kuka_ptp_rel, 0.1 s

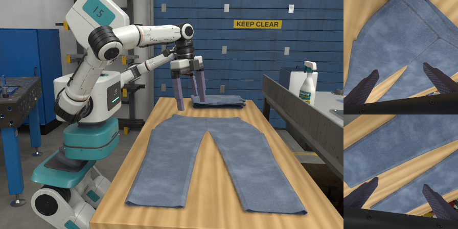R joints 146 23 -123 82 -47 88 -97, 483 -148 254, 16 0 -99, 60 80 9, 118. L joints 112 83 -85 87 117 -98 -34, 434 430 177, 24 -45 -86, 74 66 -14, 118. Torso joints 216. Base. Camera 521 -1308 517, -9 96 -26, 99 10 1

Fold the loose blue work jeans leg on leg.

R: PTP_REL {A1 -1.21, A2 1.04, A3 1.06, A4 -0.05, A5 -2.37, A6 -0.13, A7 3.68}
R: GRIP(113.0)
L: PTP_REL {A1 -0.17, A2 -0.59, A3 -0.17, A4 -0.32, A5 -1.02, A6 1.19, A7 1.10}
L: GRIP(113.0)
